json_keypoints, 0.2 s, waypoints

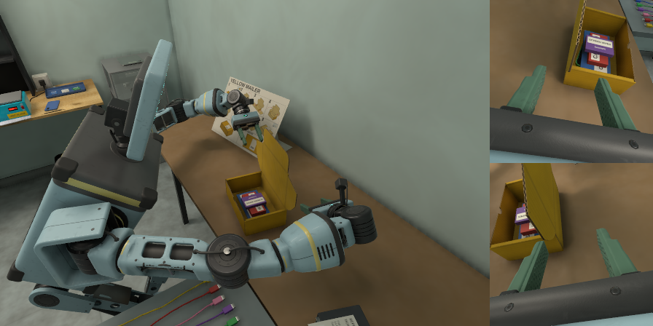R 684 -165 164, -14 86 -49, 99 17 1, 60. L 575 233 168, 16 -85 -50, -98 -18 -1, 60. Base. Camera 386 -755 783, 12 80 -59, 98 -17 -3
{"right": {"points": [701.2, -268.4, 223.0, 644.9, -172.0, 163.7, 723.3, -158.7, 164.1]}, "left": {"points": [556.2, 335.0, 228.1, 535.9, 225.8, 167.7, 614.4, 240.0, 168.3]}, "base": [0.0, 0.0, 0.000]}

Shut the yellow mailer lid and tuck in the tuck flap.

{"right": {"points": [701.2, -268.4, 222.9, 644.9, -172.0, 163.6, 723.3, -158.7, 164.0]}, "left": {"points": [561.2, 302.1, 227.2, 551.0, 194.7, 166.8, 609.7, 205.4, 167.3]}, "base": [0.3, -0.1, 0.000]}
